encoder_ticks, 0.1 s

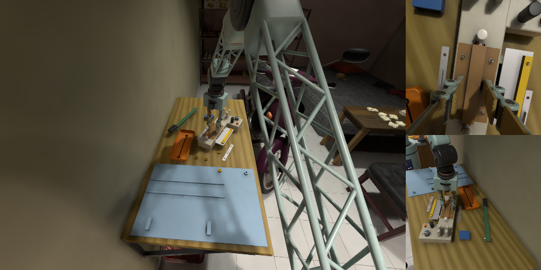R joints -14 49 88 0 43 38, 877 215 89, 0 0 -100, -41 -91 0, 38. Torso joints 145. Camera 63 217 760, 73 6 -68, 9 -100 0
1886,2608,3051,2047,2532,2484,38,145

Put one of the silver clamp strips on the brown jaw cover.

1883,2601,3045,2047,2545,2376,46,145
